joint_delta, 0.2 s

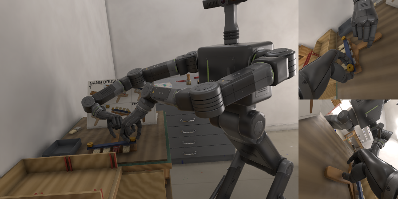R joints 76 44 -95 44 144 -104 -146, 461 -310 46, 1 47 -88, -72 61 32, 20, tips 15 23 125, 15 71 125, 6 43 74, -10 40 66, -21 39 60. L joints 79 -5 -93 84 43 -74 73, 446 -180 64, 0 0 -100, -93 38 0, 28, tips 16 -25 125, 24 -68 125, 7 -69 126, -10 -43 56, -22 -41 51. Torso joints 329. Base. Camera 822 660 473, -48 -84 -25, -85 52 -10

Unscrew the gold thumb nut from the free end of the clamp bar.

R494494499487500496495509t506490501i500500500m500499500r499500500l500500500 L513552497495624676196506t500502500i499496500m500498500r500502505l500502505 B500500500
